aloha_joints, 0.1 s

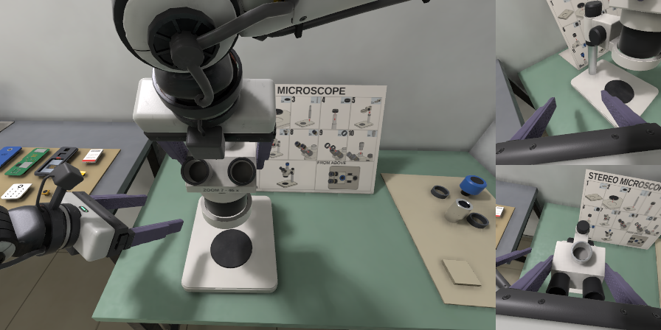R joints 129 15 -101 111 -84 84 104, 441 -28 1004, 49 -9 -87, -19 -98 0, 104. L joints 54 62 -67 127 -125 44 22, 488 115 843, 54 -54 -64, -71 -70 0, 103. Torso joints 268. Base. Camera 154 -15 1245, 74 -13 -66, -18 -98 0
[0.944, 1.090, -1.163, 2.210, -2.178, 0.775, 0.385, 0.80, 2.249, 0.253, -1.766, 1.932, -1.468, 1.461, 1.819, 0.81, 0.268, 0.000, 0.000, 0.000]

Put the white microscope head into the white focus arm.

[0.943, 1.091, -1.163, 2.212, -2.180, 0.774, 0.386, 0.80, 2.246, 0.251, -1.769, 1.941, -1.477, 1.459, 1.831, 0.73, 0.269, 0.000, 0.000, 0.000]
